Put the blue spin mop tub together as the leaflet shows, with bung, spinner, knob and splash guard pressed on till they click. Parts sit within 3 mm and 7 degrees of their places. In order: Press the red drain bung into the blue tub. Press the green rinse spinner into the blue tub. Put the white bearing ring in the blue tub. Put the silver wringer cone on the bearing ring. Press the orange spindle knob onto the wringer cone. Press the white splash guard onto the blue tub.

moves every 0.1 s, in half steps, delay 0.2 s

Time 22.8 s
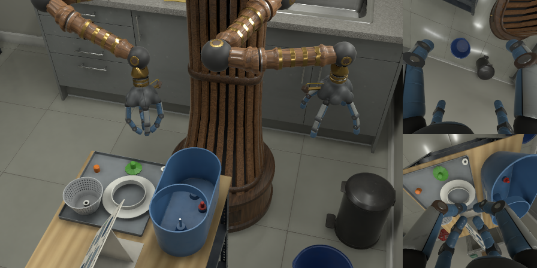C545 R433837593502594467530468410027t500477679i523500679m500523679r477500679e348734666 L606821588499600498423500564196t500610679i610500679m500390679r390500679e504753595

R460522522510466507500e496480521
R465526519510466507500
R471528516510464507500
R476530513510464507500
R479536513512464508500
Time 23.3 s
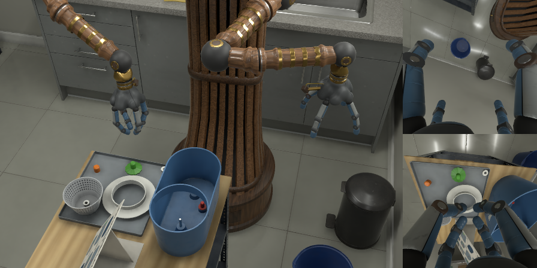C545 R421843599506597478560479423027t500477679i523500679m500523679r477500679e346727675 L606821587499600498423500564196t500610679i610500679m500390679r390500679e504753595

R485542510510464507500e509510470
R487546507509466508500
R493552504509466508500
R499558504510464507500
R500562503510464507500
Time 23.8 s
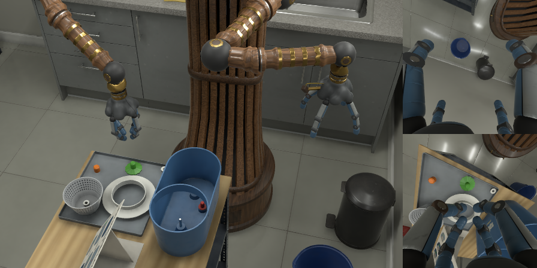C545 R415854602506599489584489447027t500477679i523500679m500523679r477500679e347729671 L606821587499600498423500564196t500610679i610500679m500390679r390500679e504753595

R501564501509466508500e521538449
R503558500507474507500e521532451
R504546501506480506500
R503522503
R503506503
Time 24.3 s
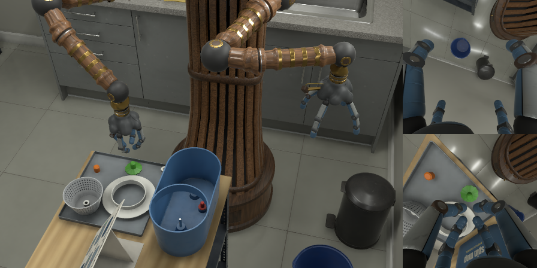C545 R414872603502600499597498475027t500477679i523500679m500523679r477500679e351738659 L606821587499600498423500564196t500610679i610500679m500390679r390500679e504753595

hold
hold
hold
hold
hold
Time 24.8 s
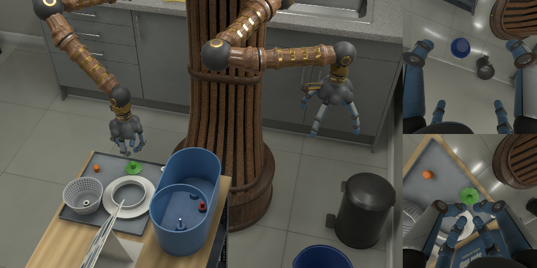C545 R414875603500600500598500480027t500477679i523500679m500523679r477500679e352740657 L606821587499600498423500564196t500610679i610500679m500390679r390500679e504753595

R504498501
hold
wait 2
R501518501t500496500i503500500m500504500r496500500
R500542503499498501500
R500562503e507552484
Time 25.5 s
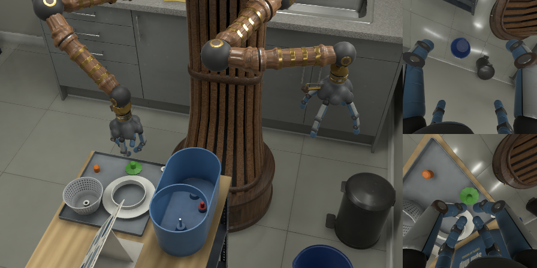C545 R414875603500600500598500480027t500477679i523500679m500523679r477500679e352740657 L606821587499600498423500564196t500610679i610500679m500390679r390500679e504753595

R500572500e507560484
R503566500e500572500
R503552503e495576514
R501540501
R503532503
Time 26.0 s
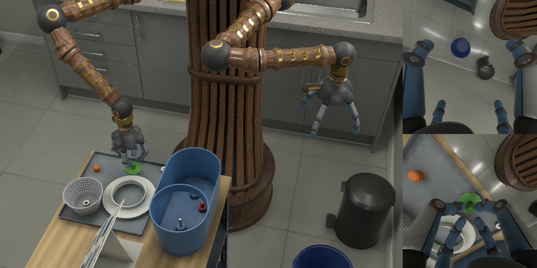C545 R414892602500600500598500480035t500473679i526500679m500527679r473500679e353755655 L606821587499600498423500564196t500610679i610500679m500390679r390500679e504753595

R503514500
hold
R501498501
hold
hold
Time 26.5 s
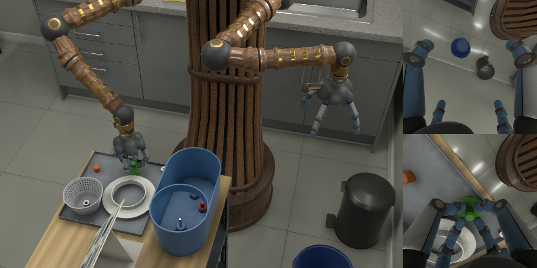C545 R414899602500600500598500480035t500473679i526500679m500527679r473500679e353763656 L606821587499600498423500564196t500610679i610500679m500390679r390500679e504753595

hold
hold
R502498504
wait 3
Rt500506500i495500500m500495500r505500500
Rt500511499i490500500m500489500r511500500
Rt500504498i495500498m500495498r505500498
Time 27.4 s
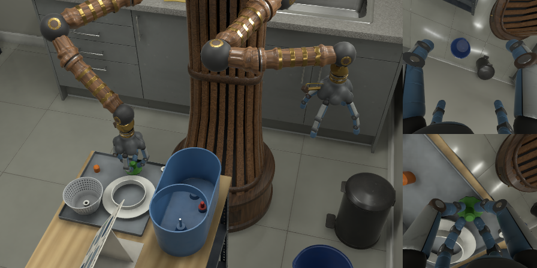C545 R414899603500600500598500480035t500473679i526500679m500527679r473500679e353763657 L606821587499600498423500564196t500610679i610500679m500390679r390500679e504753595

Rt500511494i483500491m500484491r517500491
Rt500517489i476500484m500475483r525500483
Rt500520489i473500483m500472483r529500482
R501488501t500516491i477500486m500476486r525500485
R501470501t500514492i480500488m500479488r522500487
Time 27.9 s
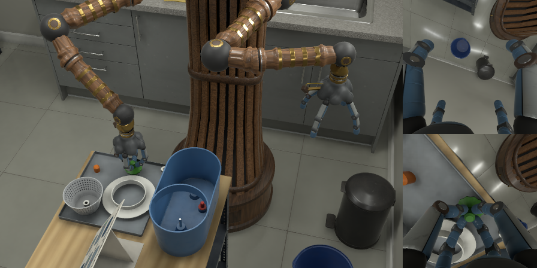C545 R414899603500600500598500480019t500482677i518500677m500519677r480500677e353763657 L606821587499600498423500564196t500610679i610500679m500390679r390500679e504753595

R501446501500496500500
R503424500500488500500
R503406500500478500500t500516491i478500487m500477487r524500486e496422502 Le500502500
R504396501500470500500t500518489i475500484m500474484r527500483e499412504
R507396498500464500500t500520488i472500482m500471481r530500480e504416504
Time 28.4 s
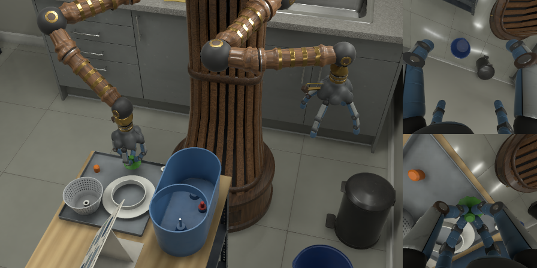C545 R414888603500600499599500484018t500482677i518500677m500519677r481500677e351755658 L606821587499600498423500564196t500610679i610500679m500390679r390500679e504753595

R514404494501462499500t500521486i470500480m500469479r532500478e510424498
R525420488503462500500
R536436482501462501500t500521487
R546454478500462500500
R553466473500462500500
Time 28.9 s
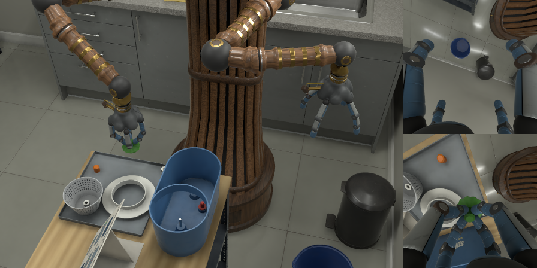C545 R416862601500600499599500517017t500482677i518500677m500519677r481500677e352732659 L606821588499600498423500564196t500610679i610500679m500390679r390500679e504753595

R559474470500462500500e538494448
R568480466500462500500e542498441
R574484463500462500500e545508438
R577486460500462500500e549510437
R577488460500462500500e548514441
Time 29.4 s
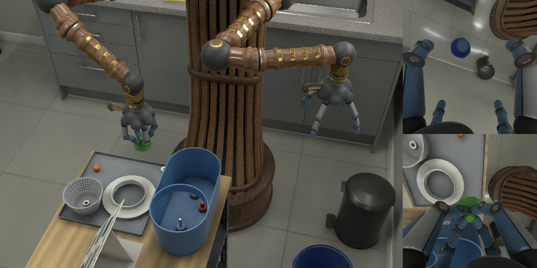C545 R431853593500600499586500552017t500482677i518500677m500519677r481500677e361728648 L606821587499600498423500564196t500610679i610500679m500390679r390500679e504753595

R575486461499462499500e550514445
R571488463499462499500e548516449
R566490466500462500500e548516452
R567496467500464500500e550518454
R575500461497468500500i471500481m499469480e560522449
